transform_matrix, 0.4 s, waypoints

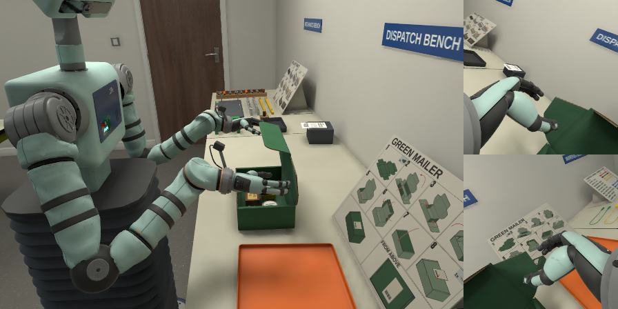R 527 -158 197, 80 54 -24, 56 -83 -1, 53, tips 12 7 105, 17 72 106, 4 73 106. L 534 215 197, 78 -58 -25, -59 -81 0, 53, tips 13 -6 104, 17 -72 106, 3 -73 105. Base. Camera 415 -852 585, 0 91 -41, 100 -3 -5
right matrix: 0.206 0.559 0.803 0.527 0.126 -0.829 0.544 -0.158 0.970 -0.011 -0.242 0.197; gripper: 0.053; thumb: 0.012 0.007 0.105; index: 0.017 0.072 0.106; middle: 0.004 0.073 0.106
left matrix: 0.202 -0.593 0.780 0.534 -0.145 -0.805 -0.575 0.215 0.969 0.003 -0.248 0.197; gripper: 0.053; thumb: 0.013 -0.006 0.104; index: 0.017 -0.072 0.106; middle: 0.003 -0.073 0.105
base: 0.000 0.000 0.000

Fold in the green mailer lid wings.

right matrix: 0.206 0.559 0.803 0.548 0.127 -0.829 0.544 -0.146 0.970 -0.010 -0.242 0.192
left matrix: 0.202 -0.593 0.780 0.554 -0.145 -0.805 -0.575 0.201 0.969 0.003 -0.249 0.192; thumb: 0.013 -0.006 0.105
